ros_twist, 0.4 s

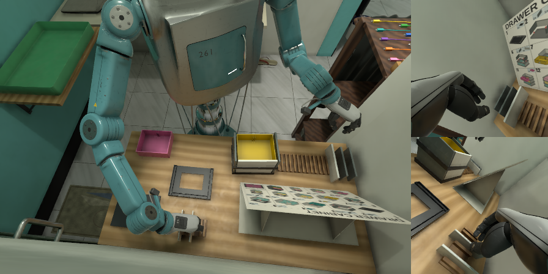R 513 -295 78, 0 0 -100, 49 87 0, 13, tips 15 33 124, 21 61 125, 4 61 125. L 458 309 214, 17 19 -97, -77 -58 -25, 16, tips 15 -31 124, 21 -62 125, 4 -62 125. Base. Camera 635 -239 878, -46 14 -88, 40 91 -6

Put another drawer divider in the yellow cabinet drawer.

right_twist: {linear: {x: 0.000, y: -0.004, z: -0.058}, angular: {x: 0.00, y: 0.00, z: 0.00}}
right_gripper: {position: 0.006}
right_thumb: {thumb_x: -0.001, thumb_y: 0.011, thumb_z: 0.000}
right_index: {index_x: 0.000, index_y: -0.009, index_z: 0.000}
right_middle: {middle_x: 0.000, middle_y: -0.014, middle_z: 0.001}
left_twist: {linear: {x: 0.000, y: 0.000, z: 0.000}, angular: {x: 0.00, y: 0.00, z: 0.00}}
left_gripper: {position: 0.016}
left_thumb: {thumb_x: 0.000, thumb_y: 0.000, thumb_z: 0.000}
left_index: {index_x: 0.000, index_y: 0.000, index_z: 0.000}
left_middle: {middle_x: 0.000, middle_y: 0.000, middle_z: 0.000}
cmd_vel: {linear: {x: 0.000, y: 0.000}, angular: {z: 0.000}}
